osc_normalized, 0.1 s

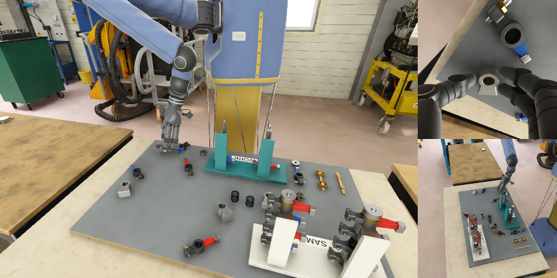R 558 -396 43, 11 -30 -95, 94 34 0, 36, tips 0 -30 177, 15 29 178, -15 29 178. Base. Camera 1342 -215 525, -86 0 -51, 1 100 -1

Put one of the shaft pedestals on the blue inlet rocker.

[-0.001, 0.000, 0.004, -0.002, 0.006, -0.002, 0.53, 0.000, 0.000, 0.000, 0.000, 0.000, 0.000, 0.000, 0.000, 0.000, 0.000, 0.000, 0.000]
